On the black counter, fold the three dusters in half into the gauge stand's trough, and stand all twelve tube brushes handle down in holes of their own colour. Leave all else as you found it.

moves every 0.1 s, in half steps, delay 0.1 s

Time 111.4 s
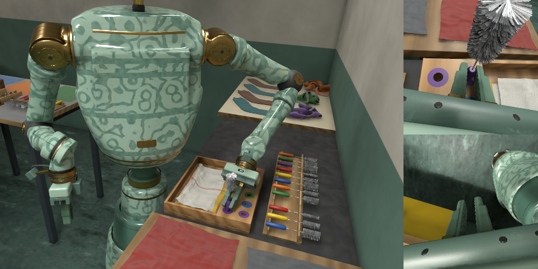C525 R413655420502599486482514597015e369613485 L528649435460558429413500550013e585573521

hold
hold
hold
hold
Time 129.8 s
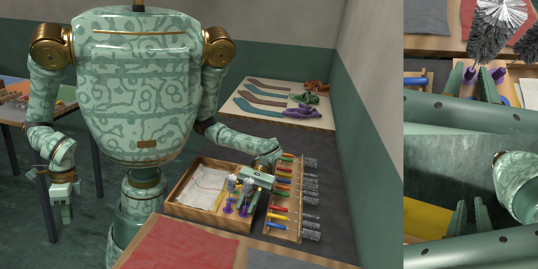C525 R413655420502599486482514597015e369613485 L540649431459558429413500549026e510618521

hold
hold
hold
L502494508
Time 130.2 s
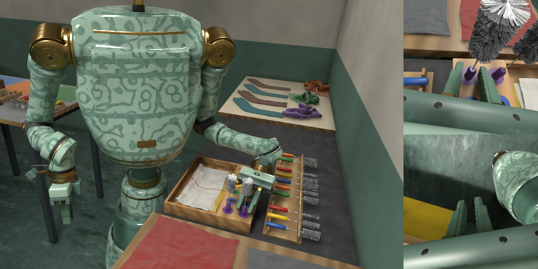C525 R413655420502599486482514597015e369613485 L540649431459558429413500549026e510618521

L507488514
L511482521
L513478527
L515478527
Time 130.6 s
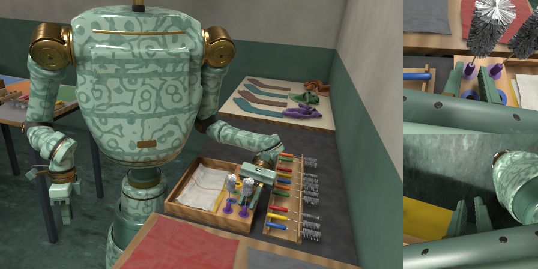C525 R413655420502599486482514597015e369613485 L541646435460558429413500549026e511618523

L515480523e511494517
L515482519
L515484513500498500500
L519486509504496502500
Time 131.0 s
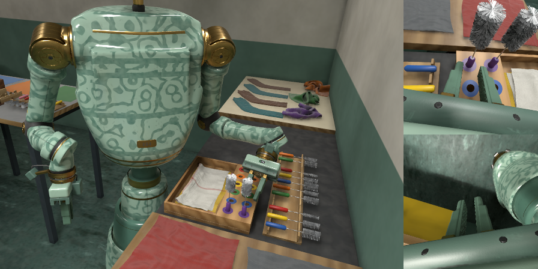C525 R413655420502599486482514597015e369613485 L545642439460558429413500549026e514616528

L522488507508494504500
L526490507512490505500
L528490506516488505500
L530490504518484507500
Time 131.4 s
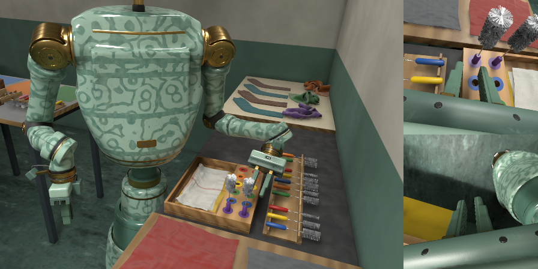C525 R413655420502599486482514597015e369613485 L550640441462562431410494544026e519615530

L530490504520482507500e536496500
L532490504525480509500e540496498
L532492504527480511500
L532494504527478511500
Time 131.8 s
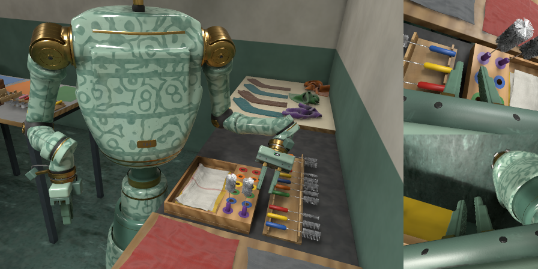C525 R413655420502599486482514597015e369613485 L556638442467570437406482529026e527614531

L532494502527478511500
L530494502529478510500
L528494502529476510500
L526496505529476510500e554480493
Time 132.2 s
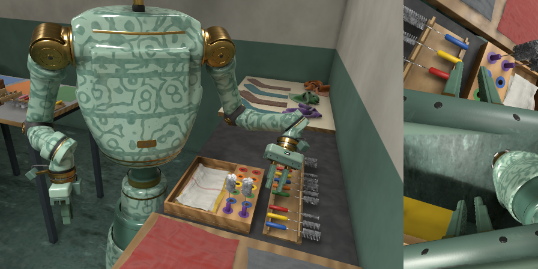C525 R413655420502599486482514597015e369613485 L562637443470579446405471512026e540611531

L524496503529476510500
L520496503526478509500
L516498503526480509500
L512500503525480509500
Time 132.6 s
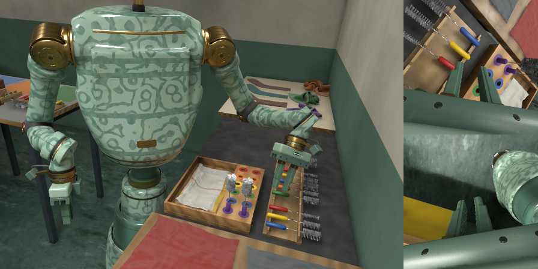C525 R413655420502599486482514597015e369613485 L567636443472586458407464488026e552606529

L508500502523480509500
L506500498523482509500
L504502494523482509500e539480476
L501504490523480509500
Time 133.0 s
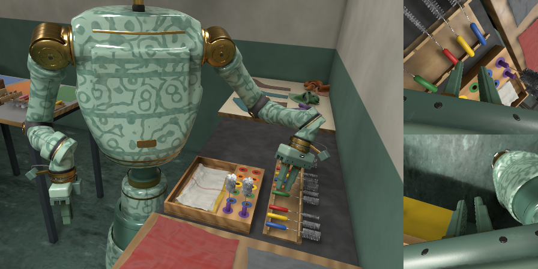C525 R413655420502599486482514597015e369613485 L570636443471591472414462466026e562600527

L501504486525480511500
L501504484525480511500
L499506482525480509500
L497506480525480509500e526484455
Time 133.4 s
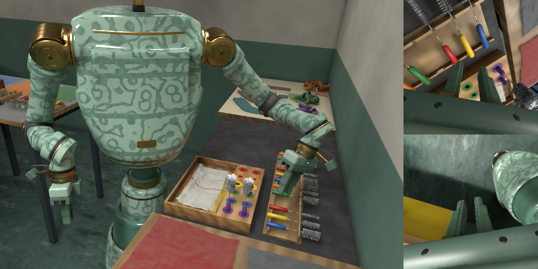C525 R413655420502599486482514597015e369613485 L570638440467593484423464447026e570596520

L497506478525480509500e521488451
L497508476525480509500e517490449
L497510474525480509500
L497510474525480509500
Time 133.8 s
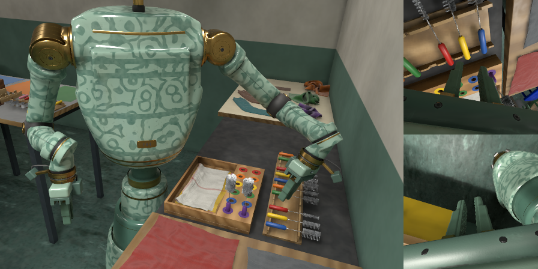C525 R413655420502599486482514597015e369613485 L569639435462592496435470430026e575593510

L497510476523480509500
L495510476521480509500
L495510478521482509500
L495512478520484507500
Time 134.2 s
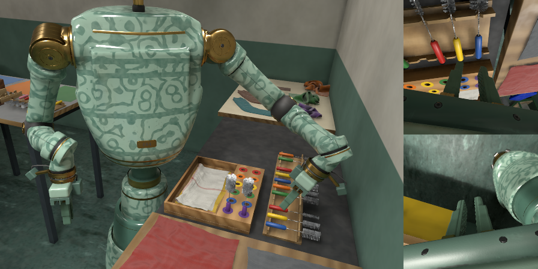C525 R413655420502599486482514597015e369613485 L568642430455589506448479417026e577591499

L495512480520484507500
L495514484518484507500
L495514488516486505500
L496514492514488505500
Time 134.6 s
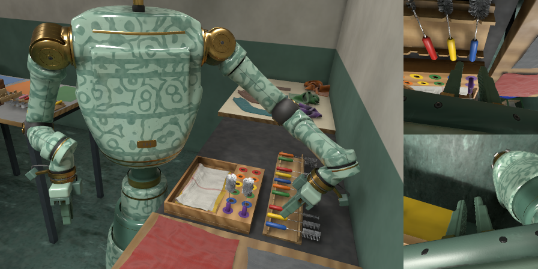C525 R413655420502599486482514597015e369613485 L567645426449585514459490410026e576591489

L498514494512488505500
L498520496510490503500
L498524500510492503500
L498526502508494502500
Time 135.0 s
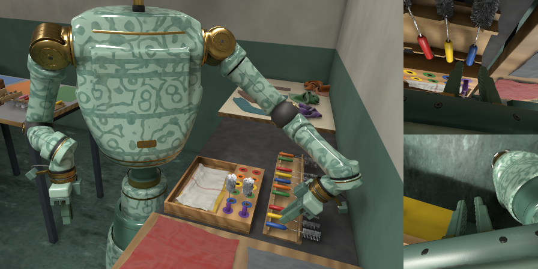C525 R413655420502599486482514597015e369613485 L567649425445582517466497406026e574591484

L500526502504496502500
L500526502
L498524500
L500522500
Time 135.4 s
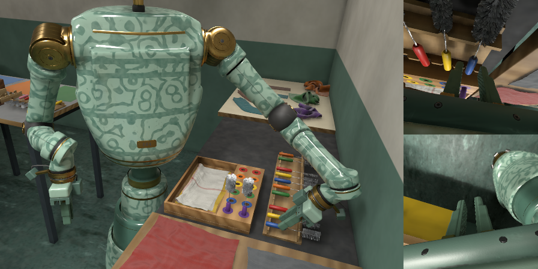C525 R413655420502599486482514597015e369613485 L567654425443580518469499405026e572593481

L500520502
L500514500
L500508500e490508495
L500502500
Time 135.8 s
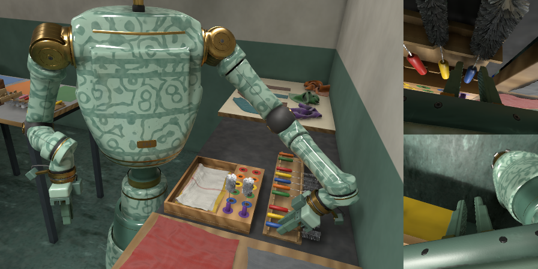C525 R413655420502599486482514597015e369613485 L567658425443580518469499405026e570594479

hold
hold
L500500500500500500495
hold
L500500500
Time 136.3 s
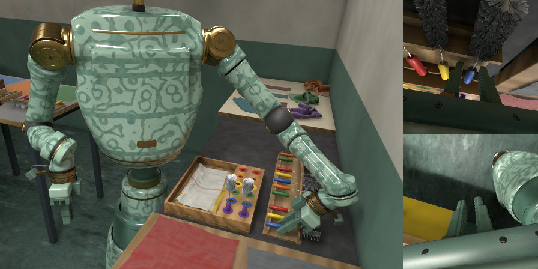C525 R413655420502599486482514597015e369613485 L567658425443580518469499405024e569595479

L500500502500500500495
hold
L500498500500500500495
hold
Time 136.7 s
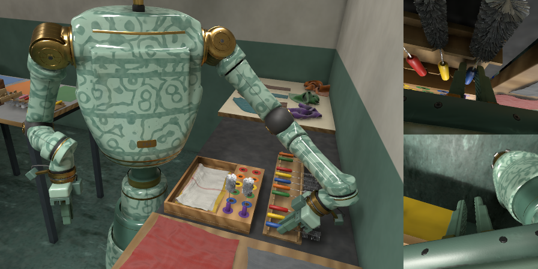C525 R413655420502599486482514597015e369613485 L567659425443580518469499405016e569595479

L500500500500500500496
hold
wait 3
L500490500
L500482500
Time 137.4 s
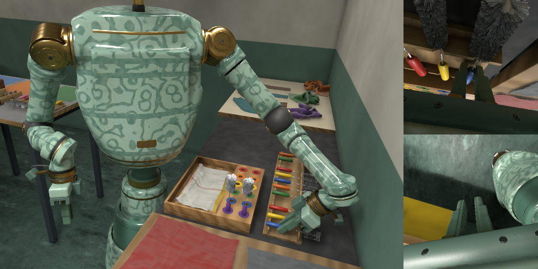C525 R413655420502599486482514597015e369613485 L567659425443580518469499405013e569595479

L500474502
L498468500
L500468500
L500472500500500500500
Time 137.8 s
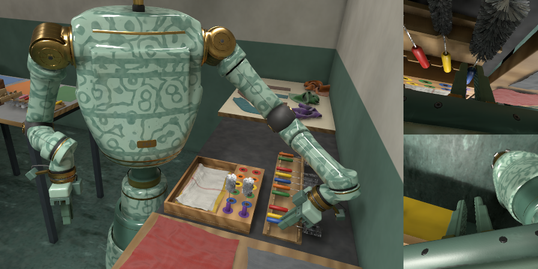C525 R413655420502599486482514597015e369613485 L567654425444581518469499405013e571593481

L500476504498502498500
L500478506496504498500
L503478510492506498500
L503480514490508497500
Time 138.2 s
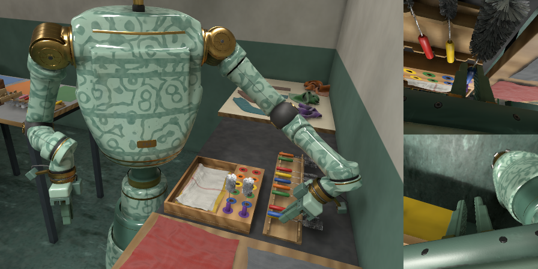C525 R413655420502599486482514597015e369613485 L567648426445582517467498406013e574591484

L503480520486512495500
L503480520484514495500
L505482524482516493500
L505482524480518493500e507500548
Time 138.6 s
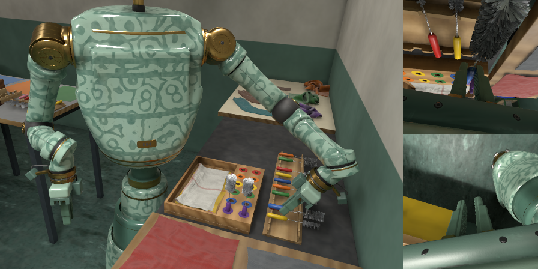C525 R413655420502599486482514597015e369613485 L568644429449585513459490409013e577590492

L505482526477520491500e503502552
L505484528475520491500
L503486528474522491500
L503486528474522491500
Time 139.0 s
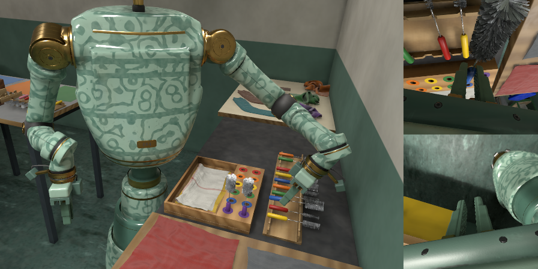C525 R413655420502599486482514597015e369613485 L569641434456589506448480417013e578590503

L503486526473522489500
L503488526473524489500e481512555
L503488524471524490500
L501490522471524490500
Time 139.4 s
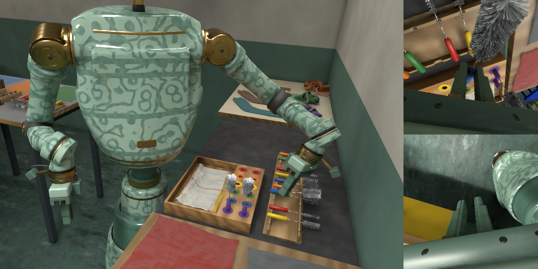C525 R413655420502599486482514597015e369613485 L570638441463593493432468434013e575591516

L499490520471524490500
L497492518473524489500
L497494514473522489500e456530532
L497494510474520491500e451532527
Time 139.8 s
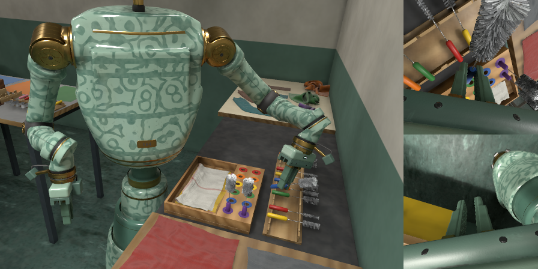C525 R413655420502599486482514597015e369613485 L570636445469593479419462455013e568595526

L494496506475520491500e455528520
L492496504477520491500
L488498503477520491500
L482498501477520491500
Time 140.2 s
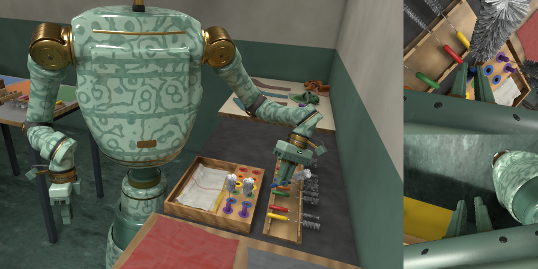C525 R413655420502599486482514597015e369613485 L569635447471590466411462475013e558601531

L474498501475518491500
L468498502475520491500e435530512
L462498504475520489500
L456498504473520489500
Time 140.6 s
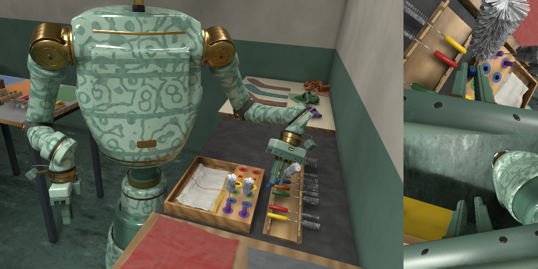C525 R413655420502599486482514597015e369613485 L564634447471585455406466495013e547607534

L452498505474522491500
L450496505475522491500
L450498505475520491500e426512510
L448498507475520491500e422510508
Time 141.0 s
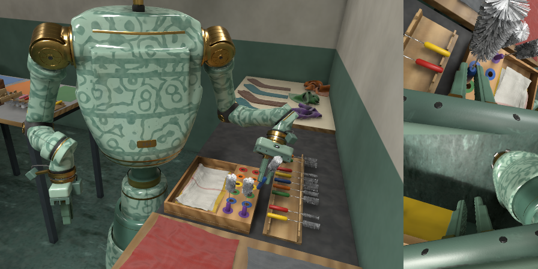C525 R413655420502599486482514597015e369613485 L554634448470577444405474516013e532610537

L450498507475520491500e428504508
L452498507478520493500e436500507
L454498504480518493500e442496505
L458500504482516493500e448496505
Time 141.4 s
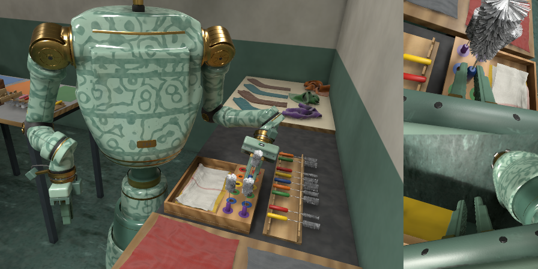C525 R413655420502599486482514597015e369613485 L544633449467570436406484531013e516612538

L466500504484514495500
L472500501486512495500
L478502499488510497500
L482506497490508497500
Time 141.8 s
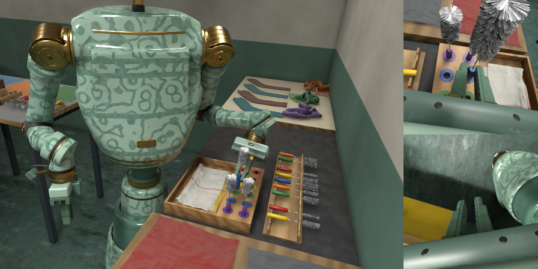C525 R413655420502599486482514597015e369613485 L536633450462563432410493543013e507611539

L486516493492506496500
L489524491494506498500
L493522490
L496516492498502498500
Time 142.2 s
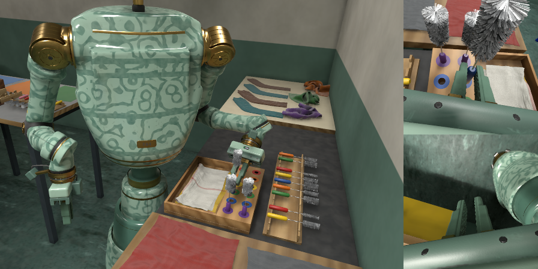C525 R413655420502599486482514597015e369613485 L532637448460558429413499549013e503611537

hold
hold
L500500500
hold
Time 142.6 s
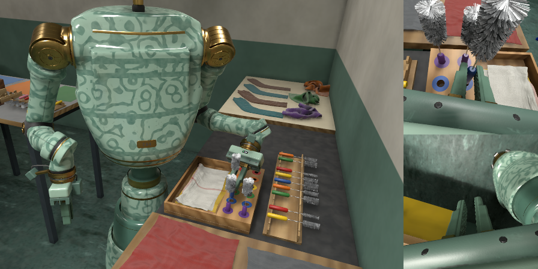C525 R413655420502599486482514597015e369613485 L532639447460558429413501550013e501612536

hold
L500502500
L500506500e506498504
L500512500e511498509
L500516502502500500500e511498509
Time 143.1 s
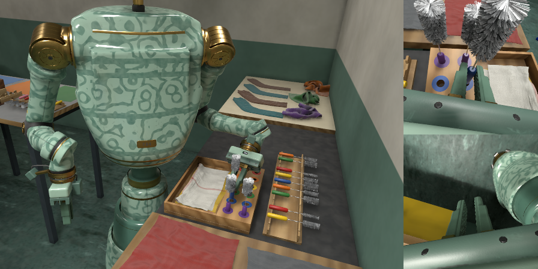C525 R413655420502599486482514597015e369613485 L532640447460558429413501550013e502611536

L500516500
L500514500
L500516500
L500520502
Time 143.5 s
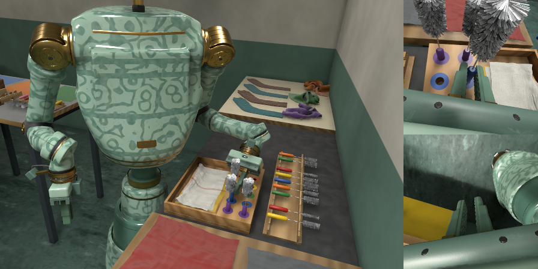C525 R413655420502599486482514597015e369613484 L532643447460558430413500550013e503611537

L500520500
L500520500
L500516500
L500512502
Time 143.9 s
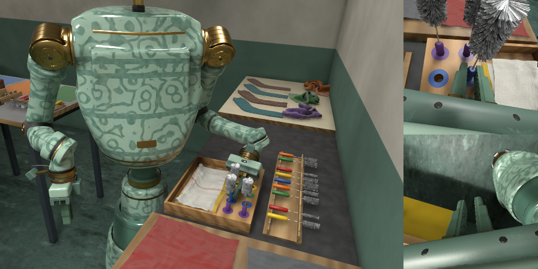C525 R413655420502599486482514597015e369613484 L532648447459558430413500550013e502612536

L502506502
hold
hold
L500500500
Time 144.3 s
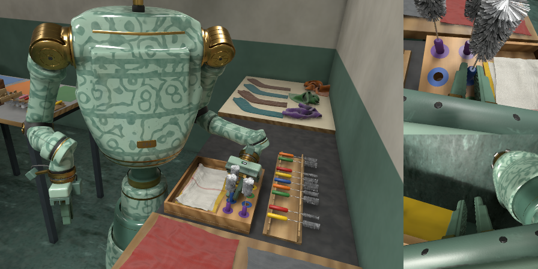C525 R413655420502599486482514597015e369613484 L532649447459558429413500550013e502612536

L500500500500500500513
hold
hold
hold
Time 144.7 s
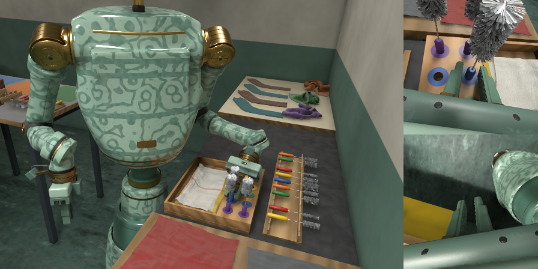C525 R413655420502599486482514597015e369613484 L532649447459558429413500550026e501612536

hold
hold
hold
hold
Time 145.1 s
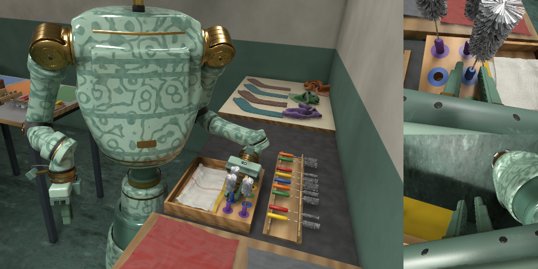C525 R413655420502599486482514597015e369613484 L532649447459558429413500550026e502612536

hold
hold
hold
L502494506
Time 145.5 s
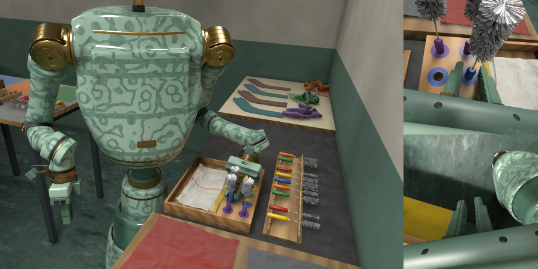C525 R413655420502599486482514597015e369613484 L532649447459558429413500550026e502612536

L507488514
L509482522e505492516
L511478525e507490518
L515478525
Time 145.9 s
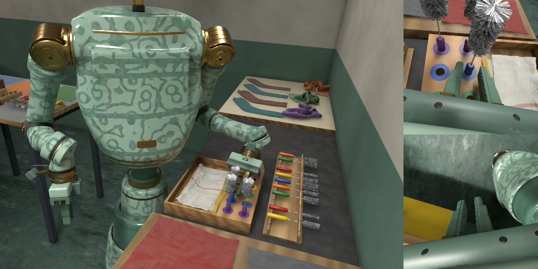C525 R413655420502599486482514597015e369613484 L533646450460558430413500550026e502611538

L517480523
L517482521
L517486521502498500500
L521488519504496502500
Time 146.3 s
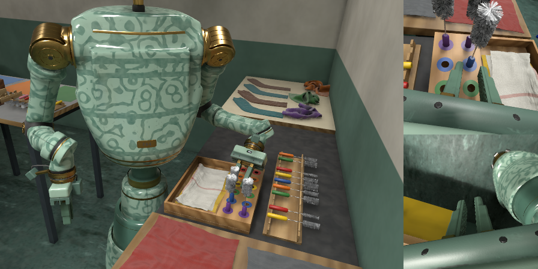C525 R413655420502599486482514597015e369613485 L536643455460558430413500550026e505609543

L525486517506494504500
L529488516510490505500
L531490514514488505500e527494511
L533490514518486505500e531494510
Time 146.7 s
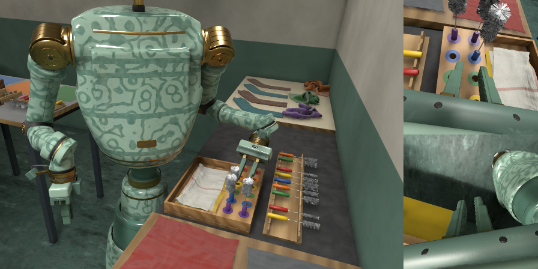C525 R413655420502599486482514597015e369613485 L542640459462562431411494544026e510606547

L535490512520484507500e537492512
L535492512523482509500
L537492514523480509500
L539494514525478509500
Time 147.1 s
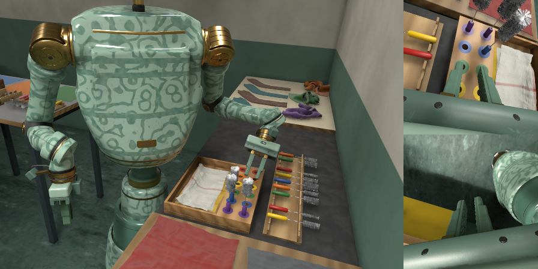C525 R413655420502599486482514597015e369613485 L550638462466570437407483531026e518605549

L539494512527478511500
L539494512529478510500
L537494512529478510500e560482505
L537496514529476510500
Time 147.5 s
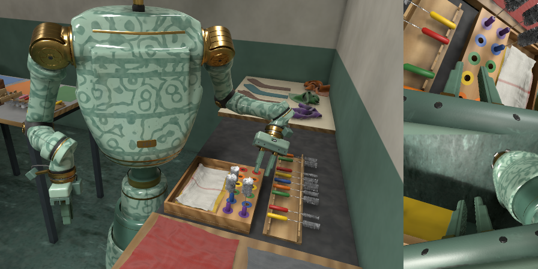C525 R413655420502599486482514597015e369613485 L558637465470579447405472511026e530601552

L535496512529476510500
L535496514529476510500
L533496514527476511500
L531498512526478509500
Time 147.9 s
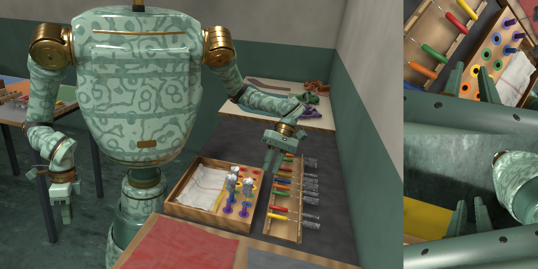C525 R413655420502599486482514597015e369613485 L566636468471587459408464488026e544595553

L527500515526480509500
L525498515525480509500
L523500515523480509500e538474492
L521502515523482509500e536476490
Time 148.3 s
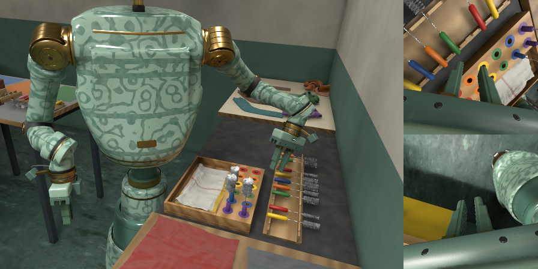C525 R413655420502599486482514597015e369613485 L571636471470591472414462467026e555588552

L521502517523482509500
L521504517525480509500
L521506517525480509500
L521506519525480509500
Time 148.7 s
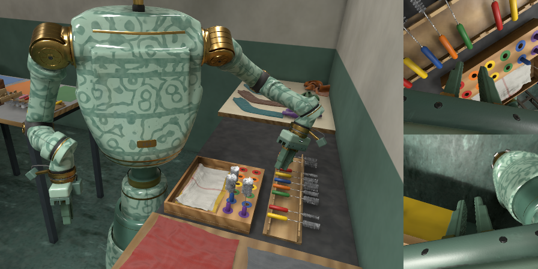C525 R413655420502599486482514597015e369613485 L575637474468593482421463450026e563582550

L521506519525480509500
L521508519525480509500
L519510517525480509500
L519510517525480509500
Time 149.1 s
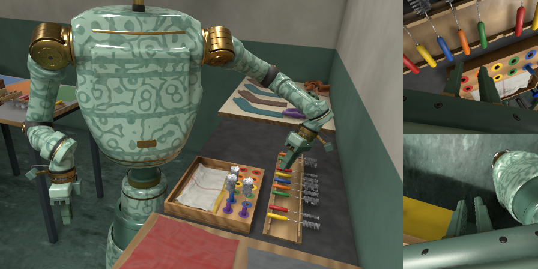C525 R413655420502599486482514597015e369613485 L580639478462592495434469431026e571575547

L517512517525480509500
L517512515525480509500
L515512513523482509500e523486473
L513512513520482507500
